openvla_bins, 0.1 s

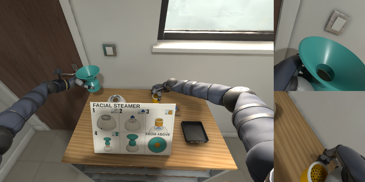R 137 42 875, 0 71 70, -43 -64 64, 49, tips 15 13 124, 24 76 126, 6 78 125, -10 42 56, -22 42 51. L -268 -48 743, 87 27 41, 11 70 -70, 72, tips 15 -6 124, 21 -93 125, 4 -95 125, -12 -95 121, -28 -90 109. Base. Head -12 45. Camera 729, 0 -71 -71

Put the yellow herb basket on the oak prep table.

128 135 134 128 128 128 91 128 128 128 128 128 128 128 128 128 128 128 128 128 128 128 128 128 128 128 128 128 153 128 128 128 128 128 128 128 128 128 128 128 128 128 128 128 128 128 128 128 128
